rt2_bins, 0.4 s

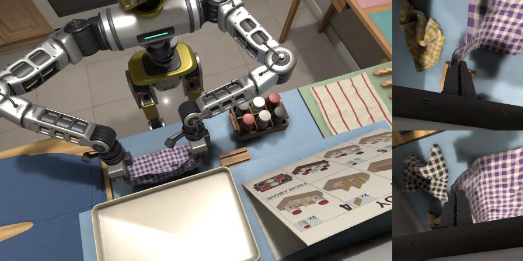R 454 -225 994, 33 0 -94, -94 0 -33, 2. L 454 30 996, 33 0 -94, -94 -1 -33, 2. Base. Camera 713 -22 1849, -38 7 -92, 28 96 -4

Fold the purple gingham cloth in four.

0 147 128 112 128 126 128 255 147 128 111 128 125 128 255 128 128 128
